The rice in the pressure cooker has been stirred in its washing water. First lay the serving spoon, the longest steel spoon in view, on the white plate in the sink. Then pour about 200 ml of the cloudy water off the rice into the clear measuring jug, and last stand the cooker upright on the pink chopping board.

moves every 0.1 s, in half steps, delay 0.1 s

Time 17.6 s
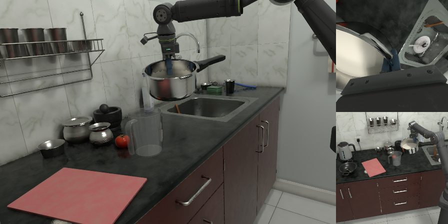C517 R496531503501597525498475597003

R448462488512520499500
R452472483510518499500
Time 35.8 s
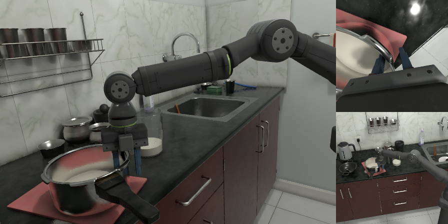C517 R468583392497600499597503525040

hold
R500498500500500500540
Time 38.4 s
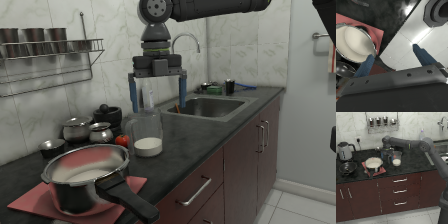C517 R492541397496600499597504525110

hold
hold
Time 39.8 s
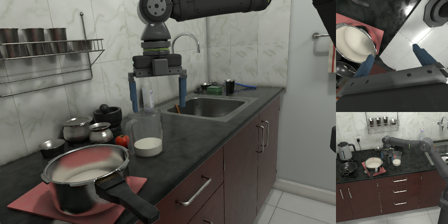C517 R492541397496600499597504525110

done
